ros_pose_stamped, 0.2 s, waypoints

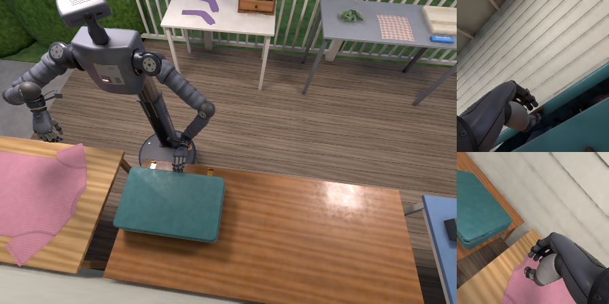R 441 -170 473, 0 0 -100, 95 30 0, 20, tips 15 29 124, 21 64 125, 4 64 125, -13 65 121, -27 67 109. L 419 325 169, 87 0 -50, -50 0 -87, 13, tips 15 -33 124, 21 -61 125, 4 -61 125, -13 -62 121, -27 -63 109. Base. Camera 908 694 1392, -46 -6 -88, -13 99 0
right_pose: {position: {x: 0.4408, y: -0.1697, z: 0.4733}, orientation: {x: 0.593, y: 0.805, z: -0.003, w: 0.000}}
right_gripper: {position: 0.0201}
right_thumb: {thumb_x: 0.0149, thumb_y: 0.0293, thumb_z: 0.1240}
right_index: {index_x: 0.0209, index_y: 0.0645, index_z: 0.1251}
right_middle: {middle_x: 0.0038, middle_y: 0.0643, middle_z: 0.1248}
right_ring: {ring_x: -0.0127, ring_y: 0.0650, ring_z: 0.1214}
right_little: {little_x: -0.0272, little_y: 0.0670, little_z: 0.1094}
left_pose: {position: {x: 0.4191, y: 0.3249, z: 0.1687}, orientation: {x: -0.610, y: 0.613, z: -0.354, w: 0.355}}
left_gripper: {position: 0.0131}
left_thumb: {thumb_x: 0.0145, thumb_y: -0.0327, thumb_z: 0.1244}
left_index: {index_x: 0.0206, index_y: -0.0605, index_z: 0.1252}
left_middle: {middle_x: 0.0038, middle_y: -0.0611, middle_z: 0.1254}
left_ring: {ring_x: -0.0129, ring_y: -0.0616, ring_z: 0.1211}
left_little: {little_x: -0.0270, little_y: -0.0633, little_z: 0.1092}
base: {forward: 0.0000, left: 0.0000, turn_left: 0.000}

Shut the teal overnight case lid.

right_pose: {position: {x: 0.4403, y: -0.1700, z: 0.4732}, orientation: {x: 0.589, y: 0.808, z: -0.003, w: 0.000}}
right_gripper: {position: 0.0203}
right_thumb: {thumb_x: 0.0149, thumb_y: 0.0294, thumb_z: 0.1240}
right_middle: {middle_x: 0.0039, middle_y: 0.0652, middle_z: 0.1249}
right_ring: {ring_x: -0.0121, ring_y: 0.0645, ring_z: 0.1220}
right_little: {little_x: -0.0272, little_y: 0.0672, little_z: 0.1094}
left_pose: {position: {x: 0.4177, y: 0.3249, z: 0.1562}, orientation: {x: -0.611, y: 0.613, z: -0.353, w: 0.356}}
left_gripper: {position: 0.0109}
left_thumb: {thumb_x: 0.0150, thumb_y: -0.0346, thumb_z: 0.1239}
left_index: {index_x: 0.0205, index_y: -0.0606, index_z: 0.1252}
left_middle: {middle_x: 0.0038, middle_y: -0.0612, middle_z: 0.1255}
left_ring: {ring_x: -0.0129, ring_y: -0.0622, ring_z: 0.1211}
left_little: {little_x: -0.0271, little_y: -0.0633, little_z: 0.1092}
